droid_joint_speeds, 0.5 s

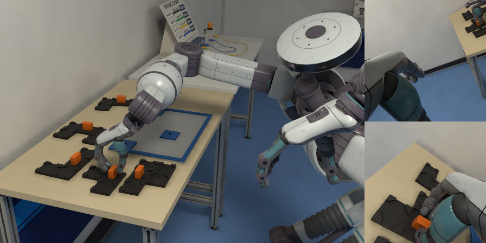R joints 135 22 -96 100 61 -89 96, 799 55 46, 0 0 -100, 96 -30 0, 28, tips 22 32 153, 29 81 154, 6 79 154. L joints -36 68 130 131 110 -101 24, 329 503 306, 0 0 -100, -100 0 0, 119, tips 21 14 152, 30 -130 154, 6 -130 154. Torso joints 281. Base. Camera 574 1221 761, 0 -91 -42, -100 0 2

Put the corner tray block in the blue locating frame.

[-0.02, 0.00, -0.04, 0.01, -0.02, 0.03, 0.03, 0.89, -0.002, 0.015, 0.000, 0.000, -0.015, 0.000, 0.000, -0.006, 0.000, 0.00, 0.00, 0.00, 0.00, 0.00, 0.00, 0.00, 0.00, 0.000, 0.000, 0.000, 0.000, 0.000, 0.000, 0.000, 0.000, 0.000, -0.002, 0.000, 0.000, 0.000]
